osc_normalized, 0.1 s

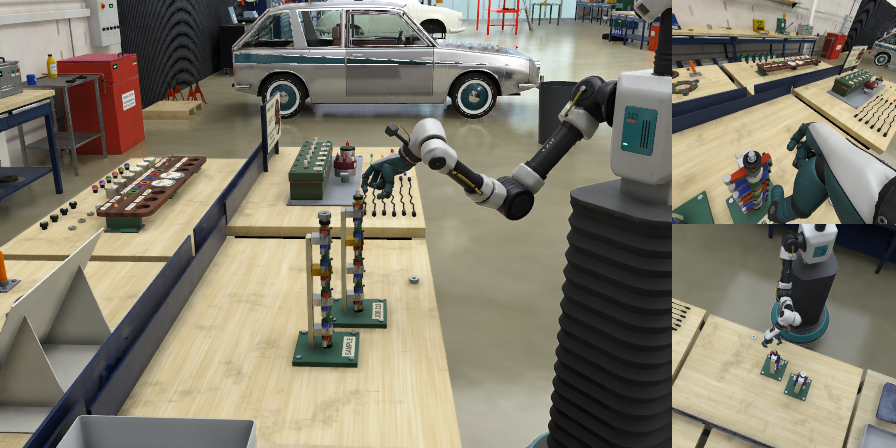R 554 -422 1070, 47 -1 -88, -2 -100 0, 35, tips 15 13 110, 15 81 111, 6 44 74, -9 40 66, -21 39 60. Base. Camera 1513 1022 1587, -48 -82 -32, -86 51 -1

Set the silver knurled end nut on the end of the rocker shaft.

[-0.001, -0.003, 0.000, 0.000, 0.000, 0.000, 0.27, -0.005, -0.008, 0.010, -0.003, 0.010, 0.012, 0.000, 0.000, 0.000, 0.000, 0.000, 0.000, 0.000, 0.000, 0.000, 0.000, 0.000, 0.000]
